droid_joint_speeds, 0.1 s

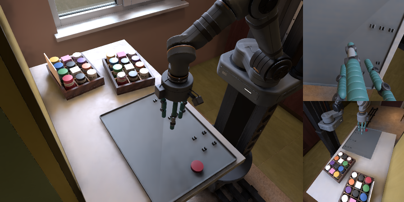R joints -58 73 25 106 -16 57 6, 483 42 121, 0 -1 -100, -58 -81 1, 55. Torso joints 720. Camera 853 464 779, -38 -58 -72, -84 53 2

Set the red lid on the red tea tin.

[-0.34, -0.25, 0.11, 0.01, 0.04, -0.14, 0.64, 0.57, 0.000]
